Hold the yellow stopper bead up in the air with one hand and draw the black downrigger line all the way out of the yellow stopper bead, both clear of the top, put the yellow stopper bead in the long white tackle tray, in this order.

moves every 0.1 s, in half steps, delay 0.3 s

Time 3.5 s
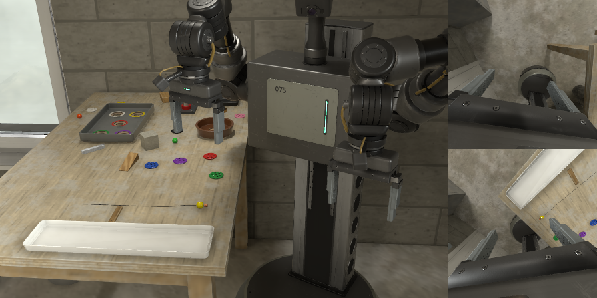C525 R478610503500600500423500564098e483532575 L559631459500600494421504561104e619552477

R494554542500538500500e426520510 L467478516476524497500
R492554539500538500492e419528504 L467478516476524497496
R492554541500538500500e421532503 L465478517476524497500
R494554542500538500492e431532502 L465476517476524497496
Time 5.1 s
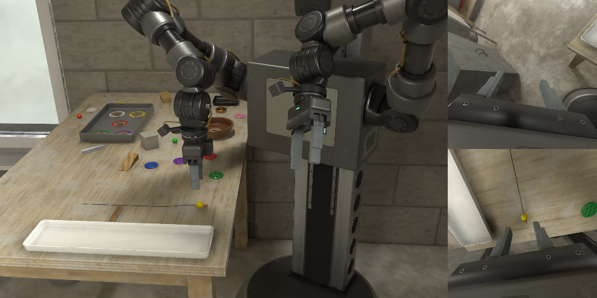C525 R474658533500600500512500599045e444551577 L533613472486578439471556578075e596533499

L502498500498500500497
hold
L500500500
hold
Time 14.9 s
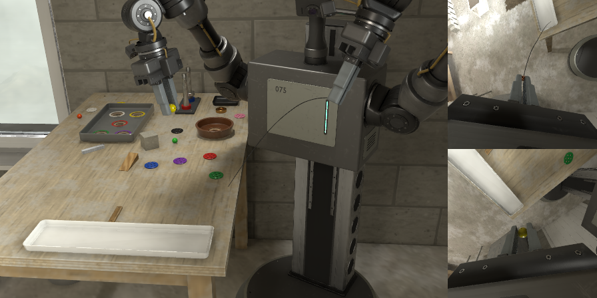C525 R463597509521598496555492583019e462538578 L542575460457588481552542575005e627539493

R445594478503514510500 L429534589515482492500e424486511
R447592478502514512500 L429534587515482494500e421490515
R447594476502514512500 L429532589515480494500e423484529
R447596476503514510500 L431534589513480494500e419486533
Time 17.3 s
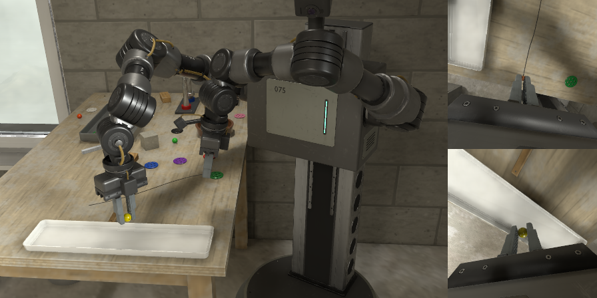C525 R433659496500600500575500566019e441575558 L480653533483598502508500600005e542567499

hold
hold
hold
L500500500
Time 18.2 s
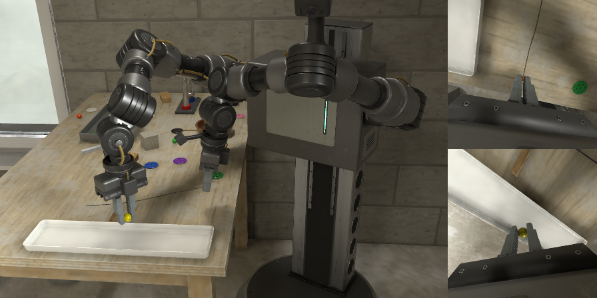C525 R434660497500600500575500566019e441575558 L479661533482598501507500600005e539572499

R500538500 L502540500
R500520500500500500515 L502522500500500500517
hold
hold
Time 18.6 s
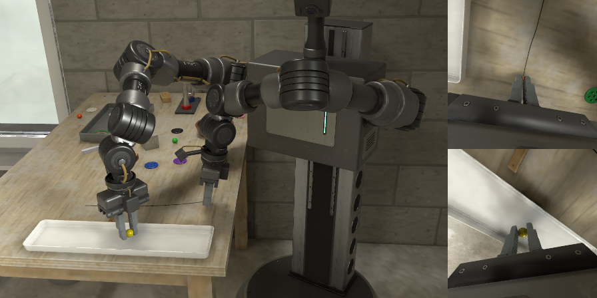C525 R433671496500600500575500566019e439582556 L479673533483598501508500600005e536580497

hold
R500502498
hold
hold
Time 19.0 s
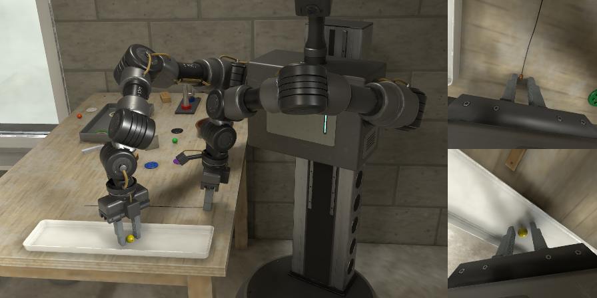C525 R434674497500600500575500566034e439584556 L479675534483598502508500600022e535581497

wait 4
R498500498
hold
hold
hold
R500478498 L499488494
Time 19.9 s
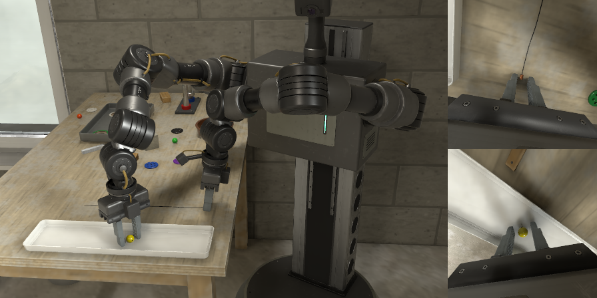C525 R433674496500600500575500566034e439584556 L479675534483598502508500600022e535581497

R502452498500500502516 L499468492498498500511
R502420498 L499440496e517454508
R504400503500500500539 L502420500500500502532e523442511
R500388502 L502412502
R500396500500500500530 L502416502500500500535
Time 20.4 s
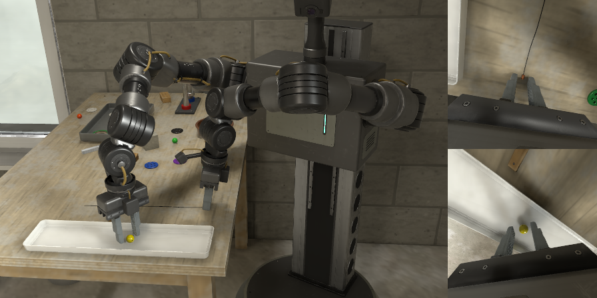C525 R433670496500600500575500566034e439581556 L479672533483599501507500600022e536580497

R500420498 L500422498
R500448500 L500430500500500498514
R500472502 L500444500
R500490500 L498462502500500500500
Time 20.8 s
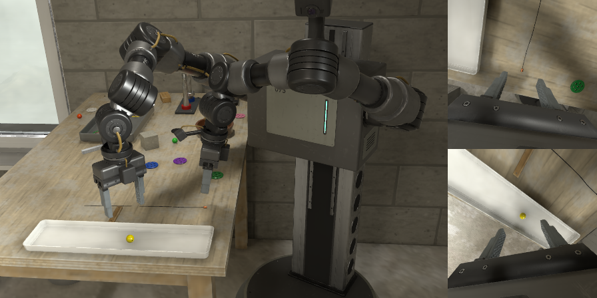C525 R434647496500600499575501566082e446568559 L479654533482598501507500600074e542566500

L500482500
hold
hold
hold
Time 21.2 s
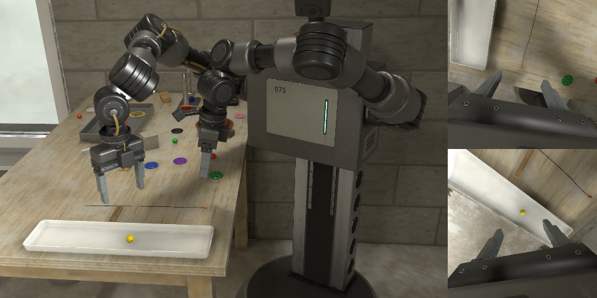C525 R434641496500600500575500566082e448566559 L479644533482598501507500600082e544562502

hold
hold
hold
R500500502
hold
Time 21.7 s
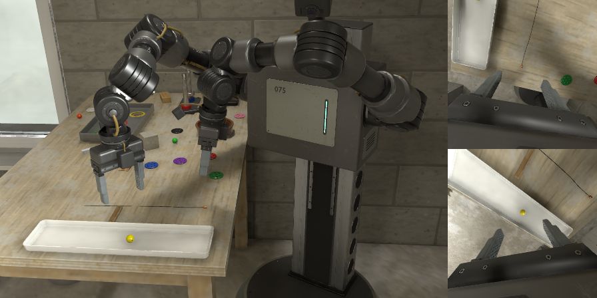C525 R434642496500600500575500566082e448566558 L479643533482598501507500600082e544562502

hold
hold
L500500500
hold
hold
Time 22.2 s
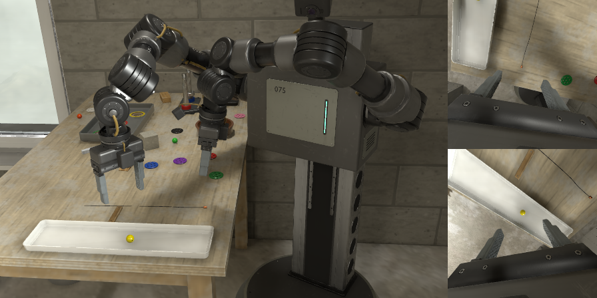C525 R434642496500600500575500566082e448566559 L479643533482598501507500600082e544562502

hold
hold
hold
hold
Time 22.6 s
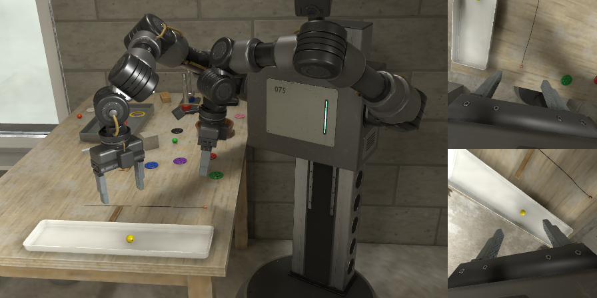C525 R434642496500600500575500566082e448566559 L479643533482598501507500600082e544562502

hold
hold
hold
hold
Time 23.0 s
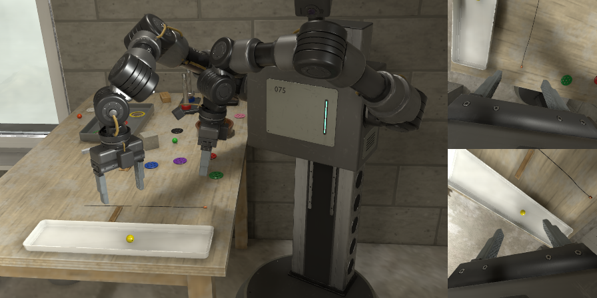C525 R434642496500600500575500566082e448566559 L479643533482598501507500600082e544562502

done
